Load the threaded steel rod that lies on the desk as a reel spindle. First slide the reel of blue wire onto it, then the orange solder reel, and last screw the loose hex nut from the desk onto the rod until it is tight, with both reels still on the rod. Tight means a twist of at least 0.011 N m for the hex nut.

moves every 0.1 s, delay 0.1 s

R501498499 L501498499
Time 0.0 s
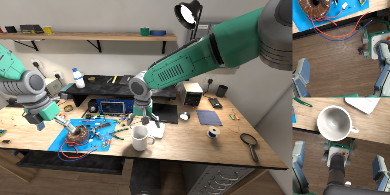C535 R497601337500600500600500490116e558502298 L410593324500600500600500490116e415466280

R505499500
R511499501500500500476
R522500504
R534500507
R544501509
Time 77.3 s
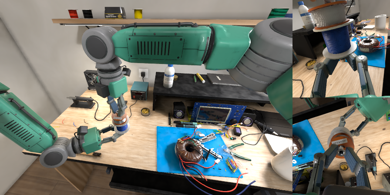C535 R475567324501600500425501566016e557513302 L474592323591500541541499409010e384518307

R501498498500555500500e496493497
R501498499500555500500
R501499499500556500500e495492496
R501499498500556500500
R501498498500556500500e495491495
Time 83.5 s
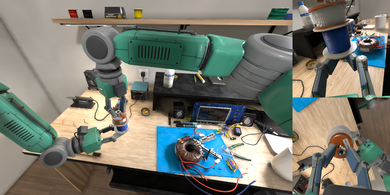C535 R475567324501600500430501429016e557519304 L474592324591500541541500409010e384518307

hold
R501499499500504501500
R501499499500522501500e499501500
R501499498500542500500e497499499
R501498498500553500500
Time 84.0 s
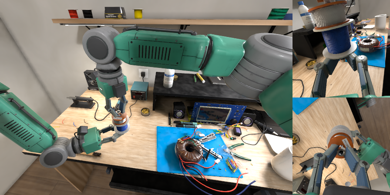C535 R475567324500600500421500438016e558519304 L474593324591500541541499409010e384518307

R501498498500556500500e497495498
R501498498500556500500
R501499499500556500500e497495498
R501499499500556500500
R501499498500556500500e496495498
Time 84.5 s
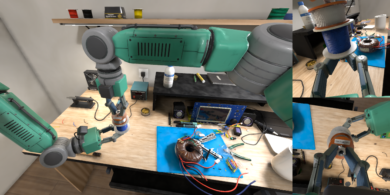C535 R475567324501600500405501531016e557515303 L474592323591500541541499409010e384518307

R501499498500556500500
R501499498500555500500e496493497
R501498499500555500500
R501499498500556500500e496493497
R501499498500556500500
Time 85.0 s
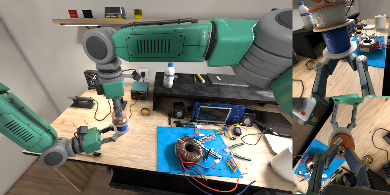C535 R475568324501600500475501597016e557510301 L474593323591500541541499409010e384518307

R501499498500556500500e495492496
R501498499500556500500
R501498499500555500500e495492495
R501498499500555500500
R501499498500556500500e494491494
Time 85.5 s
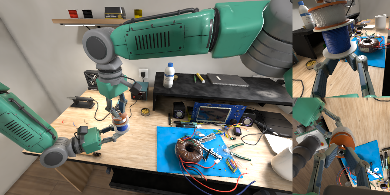C535 R475568324500600500569500572016e556504298 L474592324591500541541499409010e384518307

R500499499500556500500
R500499499500556500500e493490493
R501498499500556500500
R501499498501555501500e493488492
R501499498501555500500
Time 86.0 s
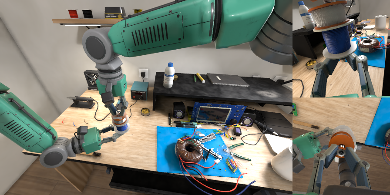C535 R475568324500600499598500480016e553497294 L474593324591500541541499409010e384518307

R501499498500555500500e489489490
R501498499500556500500
R501499499500552500500e489491490
R501498499500533500500
R501499498500513500500
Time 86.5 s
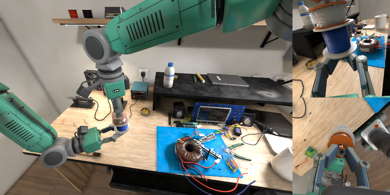C535 R475568324500600500537500407016e549489288 L474592324591500541541499409010e385518307

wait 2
R502498499500500500510
R501498499500500500509
hold
R501499499
hold
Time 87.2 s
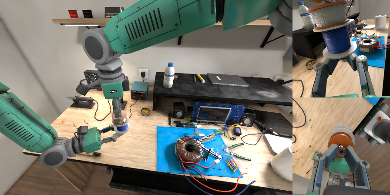C535 R475568324500600500526500404017e548488287 L474592324591500541541499409010e385518308

hold
R501498498500496500500
R501498498500477500500
R501498499500457500500e507516513
R502499499500447500500
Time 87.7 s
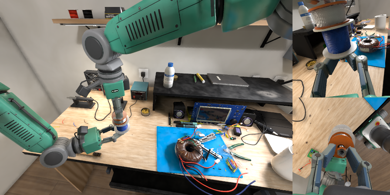C535 R475568324500600500546500411025e549489288 L474592324591500541541500409010e385518308

R502499499500445501500
R501498498500444500500e506518513
R501499498500444500500
R501499499500444500500e503519511
R501499499500445500500
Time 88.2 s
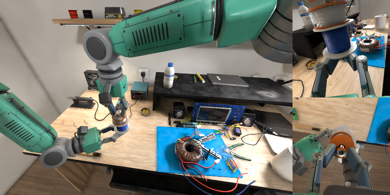C535 R475568324500600500600500491025e554497294 L474593324591500541541500409010e385518308

R501499498500444500500e501518509
R501498498500444500500
R501499499500445500500e501517508
R501498499500445500500
R501499498500445500500e500516507
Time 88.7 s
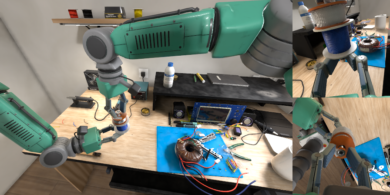C535 R475568324500600499561501579025e556504299 L474592324591500541541500409010e384518307

R501498498500444500500
R501499499500444500500e499514505
R501498499500444501500
R501499498500445500500e499513504
R501498499501445500500
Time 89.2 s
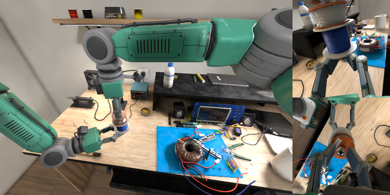C535 R475568324500600499465501594025e557511301 L474592324591500541541500409010e385518307

R501499498500444500500e498513504
R501498498500444500500
R501499499500445500500e499512503
R501499499500444501500
R501499499500444500500e498513503
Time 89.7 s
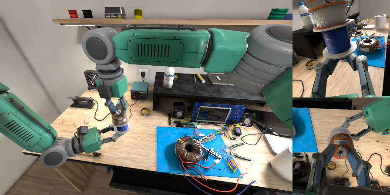C535 R475568324501600500402501521025e557516303 L474593324591500541541500409010e384518307

R501498498500444500500
R501499498500445500500e498510502
R501498499500449500500
R501499499500467500500
R501498498500487501500
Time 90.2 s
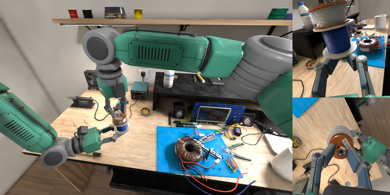C535 R475568324501600500426501432025e557520304 L474592323591500541541500409010e384518307

hold
R501498499500500500475
hold
hold
hold
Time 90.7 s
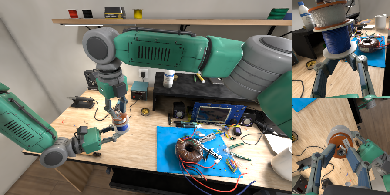C535 R475568324500600500430500429021e558520304 L474592324591500541541500409010e384518307

hold
hold
R501499498501504500500
R501499498501522500500e498502500
R501499498500542500500
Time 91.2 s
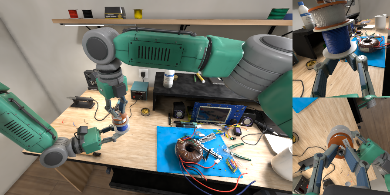C535 R475568324500600501426501433016e558520304 L474592323591500541541500409010e384518307

R501499499500553500500e497496498
R501498499500556500500
R501498498500556500500e497495498
R501498498500555500500
R501499498500555500500e497495498
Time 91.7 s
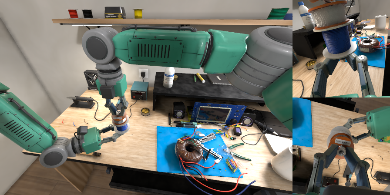C535 R475568324501600500402501522016e557517303 L474592323591500541541499409010e384518307

R501499498500556500500
R501499498500556500500e497493497
R501498498500556500500
R501498498500556500500e496494497
R501499499500555500500
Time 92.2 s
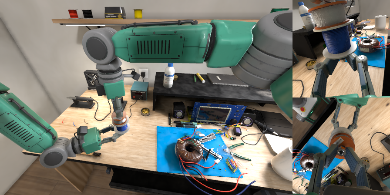C535 R475568324501600500466500594016e557512302 L474592323591499541541499409010e384518307

R501499499500555500500e496494497
R501498499500556500500
R501498498500556500500e495491496
R501499498500556500500
R500499499500556500500e496491494
